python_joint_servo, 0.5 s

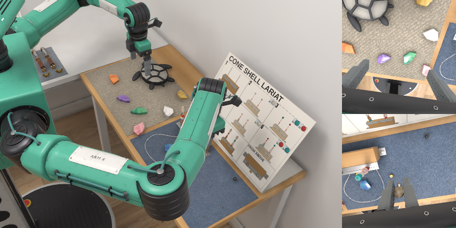R joints 108 53 -106 103 -80 86 -138, 583 -299 150, 0 0 -100, 10 -100 0, 17. L joints 98 35 -84 111 -81 97 -98, 516 110 197, 1 0 -100, 10 -100 0, 110. Torso joints 551. Base. Camera 147 -953 1025, 31 65 -70, 91 -42 1
right.servo_j([1.880, 0.925, -1.847, 1.793, -1.403, 1.506, -2.405])
right.gripper.move(0.017)
left.servo_j([1.707, 0.610, -1.470, 1.929, -1.411, 1.695, -1.709])
left.gripper.move(0.110)
torso.move(0.551)
base.move(0.000, 0.000, 0.000)

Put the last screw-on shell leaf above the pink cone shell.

right.servo_j([1.871, 0.759, -1.836, 1.769, -1.375, 1.474, -2.276])
right.gripper.move(0.000)
left.servo_j([1.706, 0.611, -1.470, 1.930, -1.412, 1.694, -1.708])
